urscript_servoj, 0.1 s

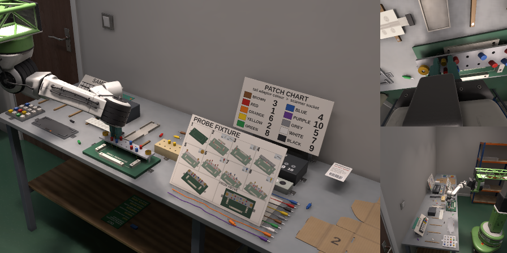R joints 69 75 -114 128 63 -81 64, 717 -74 68, 0 0 -100, 1 -100 0, 21. Torso joints 472. Base. Camera -480 -1333 1079, 71 50 -49, 59 -81 3
servoj([1.2121, 1.3071, -1.9977, 2.2309, 1.0933, -1.4132, 1.1092])
rq_move(197)
set_torso([0.472])
set_base([0.000, 0.000, 0.0000])

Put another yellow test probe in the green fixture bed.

servoj([1.2162, 1.3228, -1.9742, 2.2489, 1.1181, -1.4265, 1.1113])
rq_move(184)
